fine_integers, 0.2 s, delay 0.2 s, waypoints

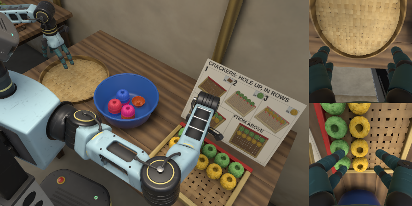R 311 -533 127, 0 1 -100, -96 28 0, 56, tips 19 -36 131, 19 36 131, -19 36 131, -19 -36 131. L 418 159 192, 0 0 -100, -17 -98 0, 112, tips 19 66 131, 19 -66 131, -19 -66 131, -19 66 131. Base. Camera -223 -549 908, 62 22 -75, 40 -91 6
31093,-53317,12725,-18858,25077,73,5597,1866,-3623,13087,1857,3594,13101,-1857,3598,13104,-1857,-3614,13117,41842,15889,19190,31257,-2720,-47,11170,1871,6577,13129,1857,-6620,13108,-1857,-6580,13098,-1857,6637,13123,0,0,0

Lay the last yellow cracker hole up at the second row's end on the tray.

28161,-63221,18687,-18856,25106,83,5707,1865,-3636,13085,1857,3714,13105,-1857,3722,13109,-1857,-3736,13121,41846,15831,19175,31235,-2694,-39,11170,1867,6598,13110,1857,-6614,13113,-1857,-6615,13114,-1857,6633,13127,67,-50,-5
